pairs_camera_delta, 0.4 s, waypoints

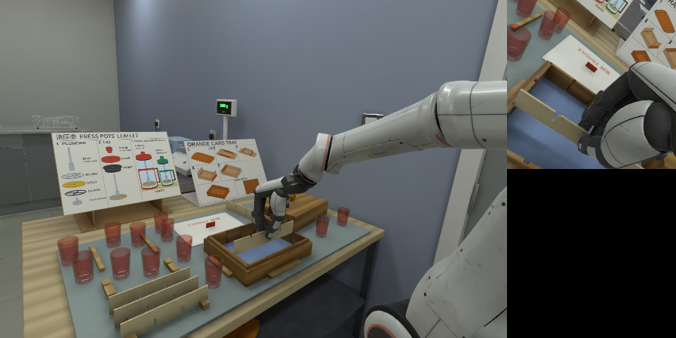R 38 177 739, -11 96 27, -66 -27 70, 0, tips 21 58 176, 33 77 178, 8 77 178, -14 61 79, -31 59 72. Base. Camera 1278, 6 -97 -23

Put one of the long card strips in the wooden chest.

position x=+0 y=+6 z=+1 thumb thumb_x=+0 thumb_y=+17 thumb_z=-6 index index_x=-2 index_y=-9 index_z=-3 middle middle_x=+0 middle_y=-9 middle_z=-4 ring ring_x=+0 ring_y=+0 ring_z=+0 little little_x=+1 little_y=+0 little_z=+0 | base forward=+0 left=-1 turn_left=+0.0
